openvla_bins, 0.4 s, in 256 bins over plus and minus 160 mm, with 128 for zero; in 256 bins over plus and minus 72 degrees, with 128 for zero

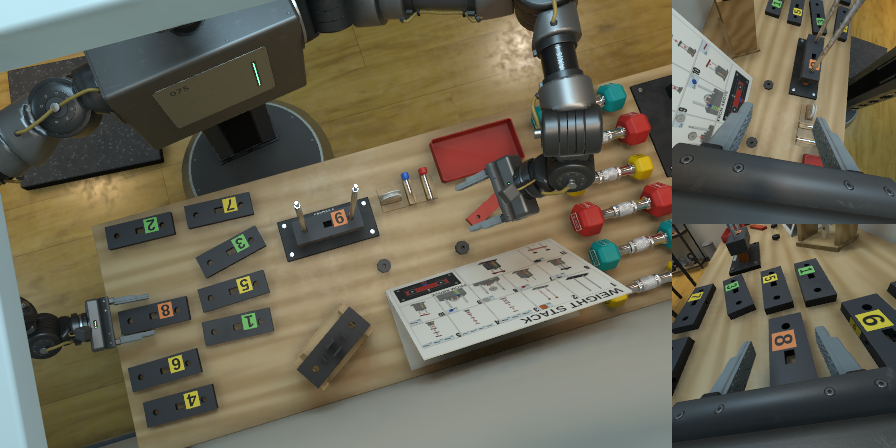R -430 207 1243, 89 -13 44, 23 96 -18, 72. L 256 -33 1049, -62 32 72, -28 -94 18, 72. Base. Camera 1311, 0 -18 -98

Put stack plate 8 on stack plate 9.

129 129 130 128 128 128 167 128 128 128 128 128 128 167 128 128 128
